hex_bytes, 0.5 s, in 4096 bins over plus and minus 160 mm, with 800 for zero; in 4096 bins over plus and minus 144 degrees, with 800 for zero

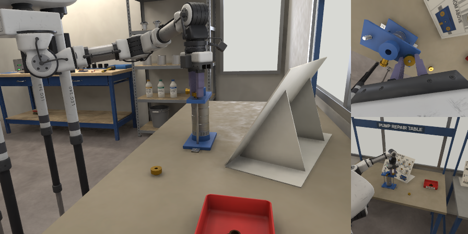R 59 141 789, 0 100 0, 46 0 -89, 28. Base. Camera 322, -1 26 96, 100 5 0

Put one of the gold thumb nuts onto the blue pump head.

8038038048027FDAB0D4B800800800
